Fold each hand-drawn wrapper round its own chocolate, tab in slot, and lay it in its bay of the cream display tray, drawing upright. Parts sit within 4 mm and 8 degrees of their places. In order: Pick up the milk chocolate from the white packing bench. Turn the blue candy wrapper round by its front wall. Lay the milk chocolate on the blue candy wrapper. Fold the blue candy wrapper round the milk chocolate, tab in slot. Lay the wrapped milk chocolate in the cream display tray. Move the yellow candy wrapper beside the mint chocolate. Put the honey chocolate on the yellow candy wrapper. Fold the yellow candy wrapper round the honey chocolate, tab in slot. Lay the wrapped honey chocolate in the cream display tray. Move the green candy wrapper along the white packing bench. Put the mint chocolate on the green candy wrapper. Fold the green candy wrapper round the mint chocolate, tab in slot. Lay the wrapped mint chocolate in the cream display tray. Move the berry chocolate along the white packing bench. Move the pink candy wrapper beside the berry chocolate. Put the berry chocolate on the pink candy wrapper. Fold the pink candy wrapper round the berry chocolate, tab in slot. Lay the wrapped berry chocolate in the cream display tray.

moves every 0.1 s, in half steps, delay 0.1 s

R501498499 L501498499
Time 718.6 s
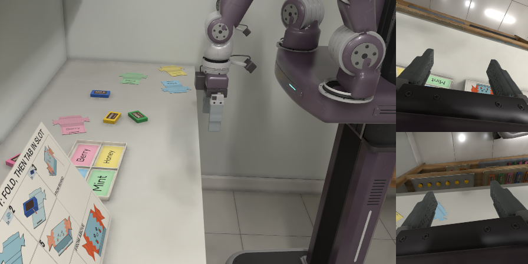C528 R534639661501600499512499401094e552519636 L517618494500600500511500401094e555503495

R501502499 L501504499
R501516499e500518500 L503518497e500518500
R503532497e501534499 L503534497e501536499
R503546497e500548500 L503546500e500546500
R501552499e496552504 L501552499e494550500
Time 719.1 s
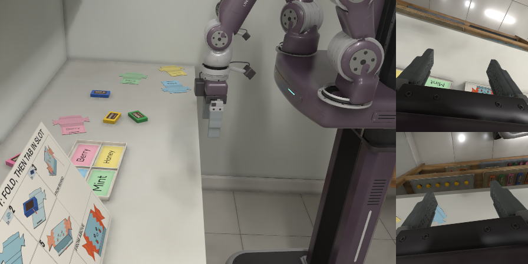C528 R534644661501600499512499401094e552523637 L517624494500600500511500401094e555507495

R501550499e497550503 L501550499e496548499
R501544499e500546500 L501546499e499546499
R503540500e501542499 L504542498e503542500
R504530498e504536496 L504532498e508538500
R503514497e505520494 L503516497e508524500
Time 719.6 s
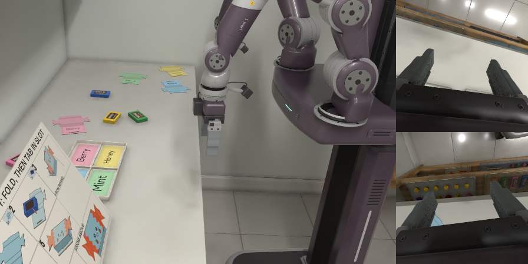C528 R534657661501600499512499401094e551536637 L517636494500600500511500401094e554520495

R501502499
hold
hold
hold
R499500480501490501500
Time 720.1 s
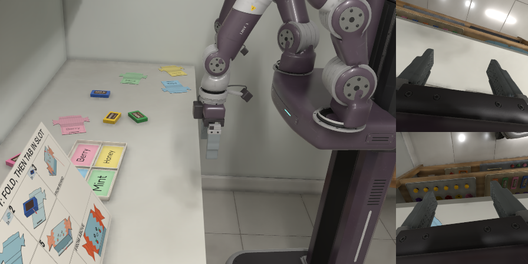C528 R534658661501600499512499401094e552538636 L517637494500600500511500401094e555522495

R495500458501476501500
R489502427503458500500
R483504403500444500500
R480504389500436500500
R480504386499434501500
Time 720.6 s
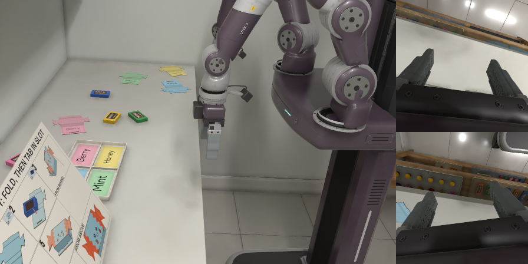C528 R531659645501600500543500410094e548536629 L517637494500600500511500401094e555522495

R481506385499434501500
R481506385499434501500
R481506385499434499500
R481504385499434499500
R483504383497434500500
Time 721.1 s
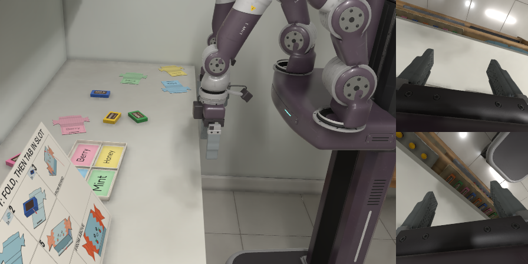C528 R525660617501600501586500449094e540535612 L517638494500600500511500401094e555522495

R483506383499434501500
R483506383499434501500
R480504383499434501500
R483506383497434500500
R484508390497438500500
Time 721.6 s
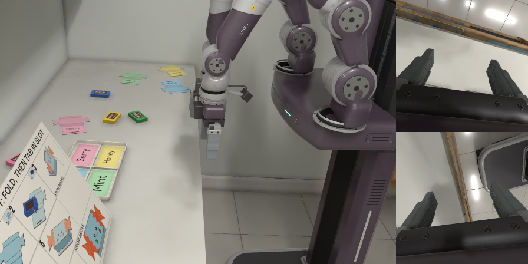C528 R520662588500600501600500506094e534536590 L517637494500600500511500401094e555522495

R487506411497450500500
R490500440497466500500
R496498469497482500500
R500498489
hold
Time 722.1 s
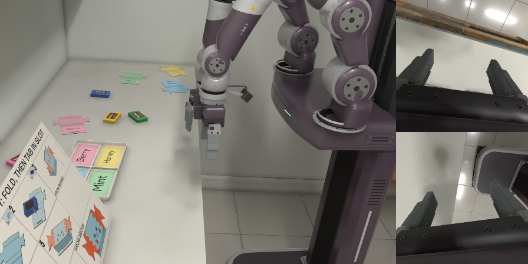C528 R517663572500600500592500538094e533538576 L517638494500600500511500401094e555522495

hold
B500500499
B501496493
B502488481
B503479466
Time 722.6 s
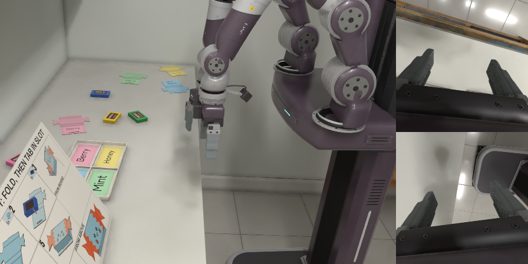C528 R517663573500600500593500537094e533538577 L516638496500600500510500401094e555522496

B504471452
B505464441
B505458432
B505455426
B505453423
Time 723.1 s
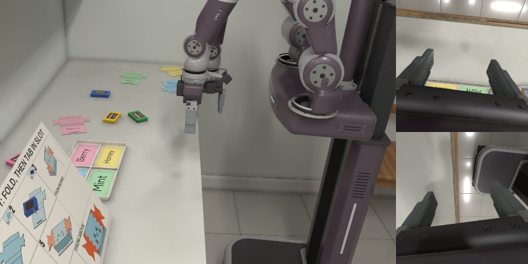C528 R521663608500600500598500518094e537538605 L504638532500600500490500400094e544522521

B505453423
B504454425
B504457430
B504463439
B504470450
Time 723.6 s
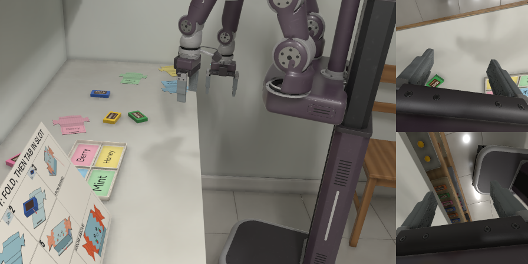C528 R535663648500600499600500494094e552538645 L501638579500600500467500406094e536522563

B503478463
B503486477
B502494490
B505497490
B512494479
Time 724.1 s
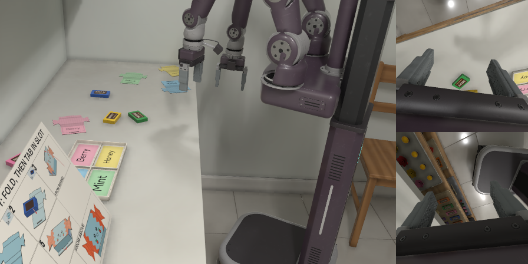C528 R545663667500600499598500482094e561538661 L503637602500600500455500410094e536522581

B520488464
B527483451
B532479440
B537475431
B539473425
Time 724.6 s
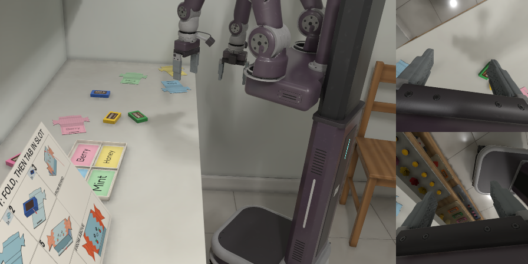C528 R550663688500600499594500466094e564538677 L498638631500600500442500419094e528522602

B541472422
R503500500 B540473422
B539474426
B536476432
B532479441
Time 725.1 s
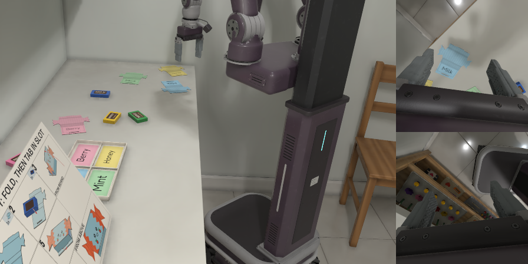C528 R567663722500600499581500442094e577538708 L501638681500600500422500438094e522522645

B526483452
B519488465
B511493479
hold
hold
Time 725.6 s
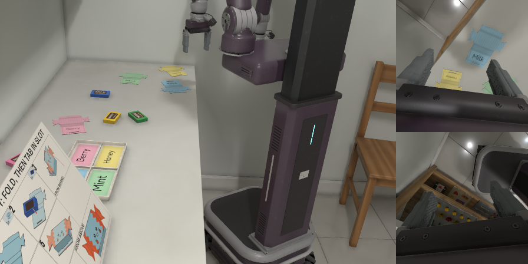C528 R578663737499600499573500432094e589538724 L508638705500600500414500448094e524522670

hold
hold
hold
hold
hold
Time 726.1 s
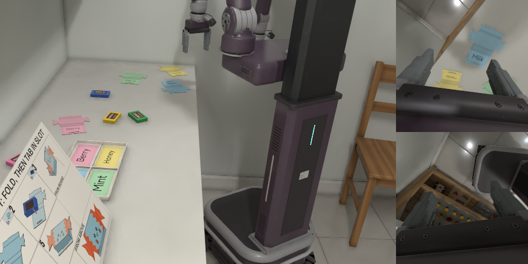C528 R578663737500600499573500432094e589538724 L507638705500600500414500449094e524522670

hold
L484504491500494500500
L464510483500488500496
L437518471500480500500
L416524464500474500495
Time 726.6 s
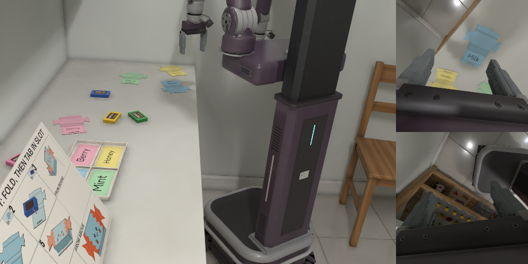C528 R578663737500600500573500432094e589538724 L502639703500600500417500444090e522523670

L403528457500468500500
L400528454499466501500
L400528454500468503500
L402528456500468503495
L402528456499468501500
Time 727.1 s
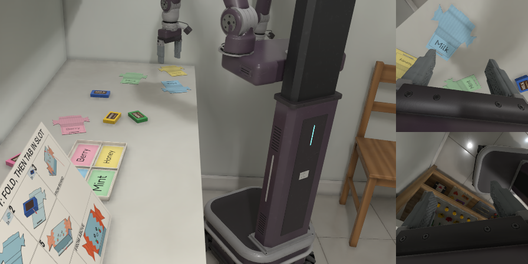C528 R578663737500600500573500432094e589538724 L480646694501600501434501425087e506530668

L400528454499468501497
L399528456500466503500
L400528454499466504500
L400528454497468503500
L401528457499468501495
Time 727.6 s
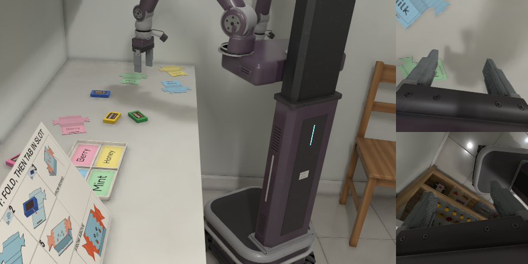C528 R578663737500600500573500432094e589538724 L451654681501600500461501408079e489540662

L401528457500468503500
L399528456500468503497
L400528454500468503500
L403528457500468503500
L418532465499472504500
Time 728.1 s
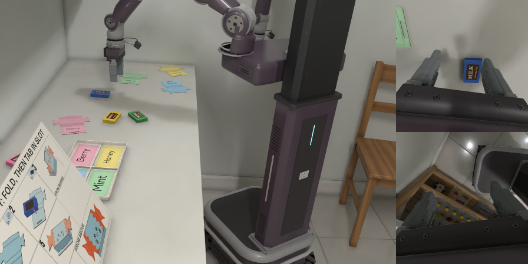C528 R578663737500600500573500432094e589538724 L425662670501600501489501401071e475556655

L438536473499478504500
L465534484499488501500
L487528493
L499516499
L503504500500500503500
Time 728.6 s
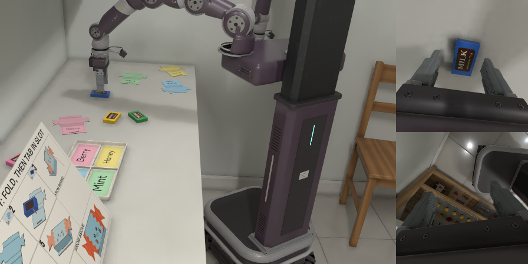C528 R578663737500600500573500432094e589538724 L414671666501600500502500400071e468572651

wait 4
L503496500
hold
hold
L504496498
hold
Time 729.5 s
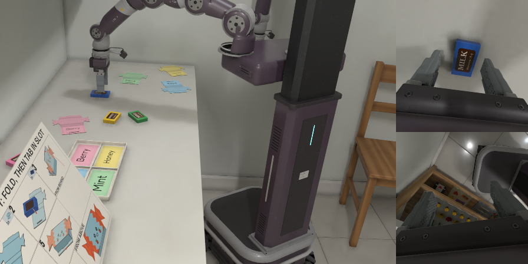C528 R578663737500600500573500432094e589538724 L414671666500600500502500400071e468572652

hold
L495506493
L488516486500502500500
L490526488
L494526495
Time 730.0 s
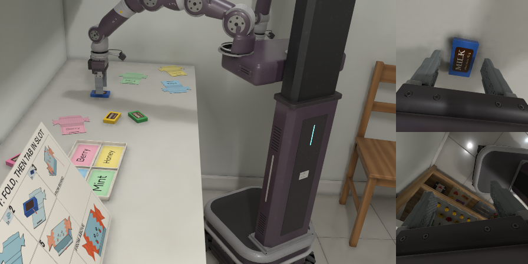C528 R578663737500600500573500432094e589538724 L412673664501600500501500400071e467574651

L501522499
L503514500
hold
hold
hold
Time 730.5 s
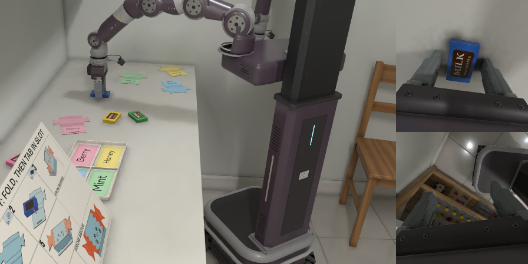C528 R578663737500600500573500432094e589538724 L412678664500600500501500400071e466580650

L503498500501500501497
hold
L503498500500500500497
hold
L503496500500500500497
hold
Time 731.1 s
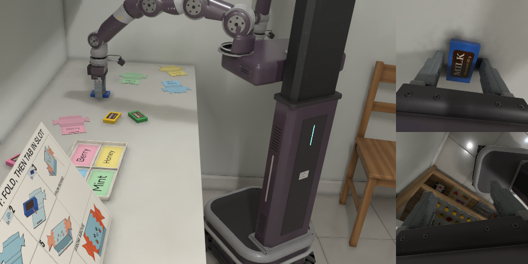C528 R578663737500600500573500432094e589538724 L412678664500600500501500400065e466580650

L501496499500500500497
hold
L501498499500500500497
L503498500
L503498500499500501497
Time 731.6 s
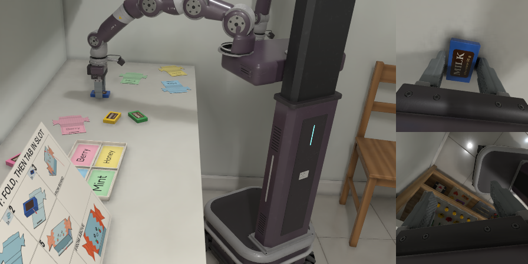C528 R578663737500600500573500432094e589538724 L412678664500600500501500400056e466580650

hold
L503496500500500500497
hold
L501498499500500500497
hold
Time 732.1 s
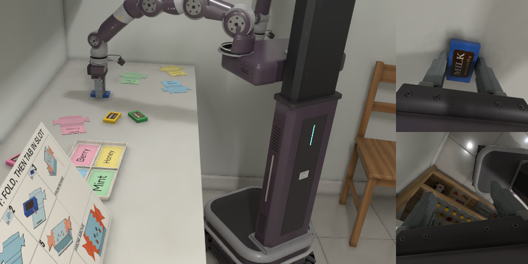C528 R578663737500600500573500432094e589538724 L412678664500600500501500400050e466579651

L503496500501500501497
L503496500
L504496498500500500497
hold
L503498500500500500497
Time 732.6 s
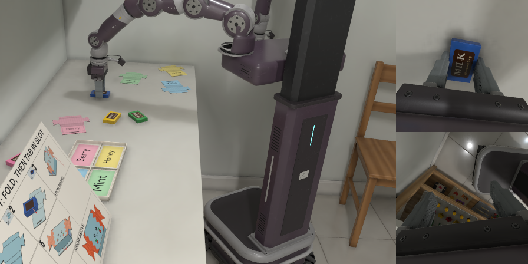C528 R578663737500600500573500432094e589538724 L412678664500600500501500400044e466579650

hold
hold
L503498500500500500497
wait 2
R497498497 L501486499
R494498497 L503472500
R496498496 L503452500
L509440502500496500500
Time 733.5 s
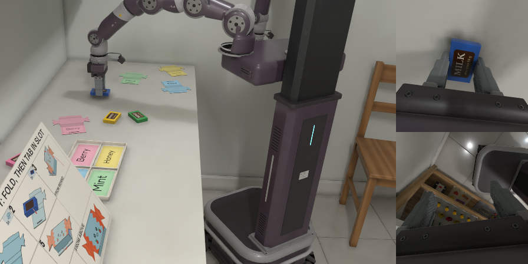C528 R577663737500600500573500432094e588538723 L412674664500600500501500400044e467577650

L529446507500478500500
L556462516500456500500
L583478522499436499500
L600490530499422499500
L609496532500414500500
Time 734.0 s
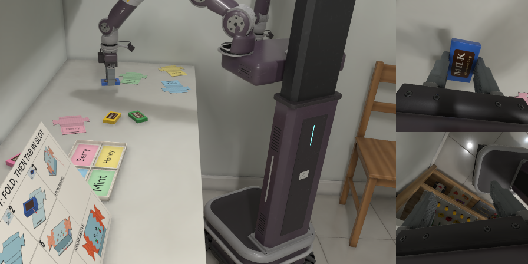C528 R577663736500600500573500432094e588538723 L425665668500600500535500406044e472561652

L612496532500412500500
L610496531501412499500
L610498531501412499500
L610498531500412497500
L610498534500414497500
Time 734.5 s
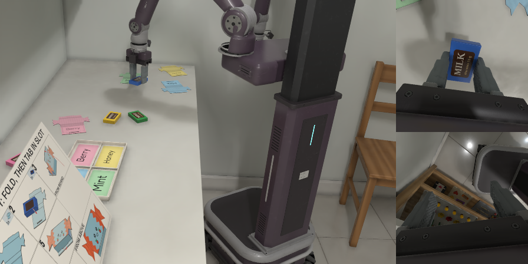C528 R577663736500600500573500432094e588538723 L452665676499600500591501459044e483548660

L609498532500414500500
L603498530500418500500
L584498523501434499500
L559498516501454499500
L529498507501476499500
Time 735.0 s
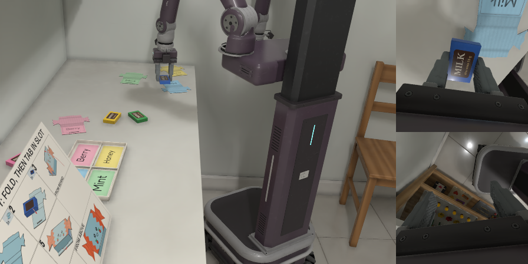C528 R577663736500600500573500432094e588538723 L477665683499600500597501525044e495542668

hold
R500498500501500499500
hold
L503498500
hold
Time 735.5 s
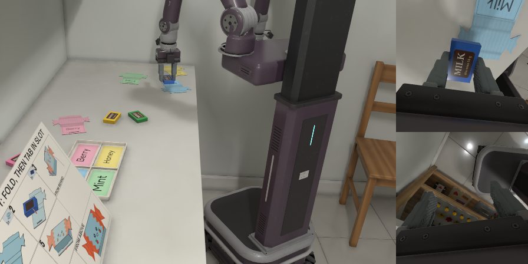C528 R577663736500600500573500432094e587538723 L479665684500600500595500532044e497542669

hold
hold
R504498498
hold
hold
hold
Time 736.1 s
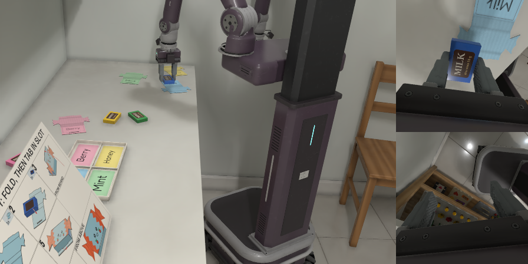C528 R577663736500600500573500432094e588538723 L479665684500600500595500531044e497542669

B500499504
B501498515
B501496532
B502494548
B502492561
B503492568
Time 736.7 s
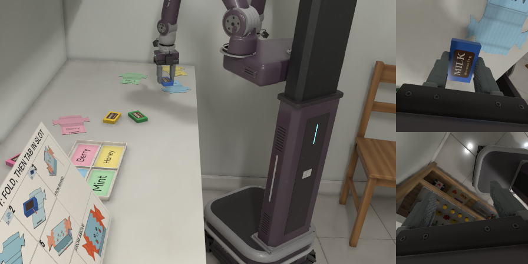C528 R570663736500600500578500438094e582538724 L477665676500600500592500539044e496542663

B503491571
B503491569
B503492563
B502494552
B501496536
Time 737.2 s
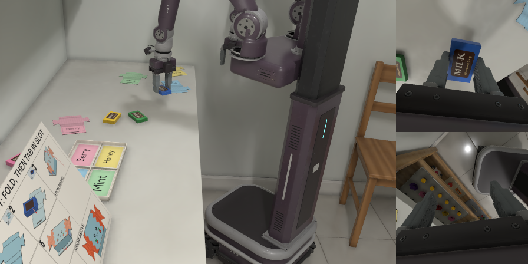C528 R552663732500600500591500458094e566538723 L476665651500600500580500560044e497542643

B501498519
B502499511
B504500519
B508500535
B511500550
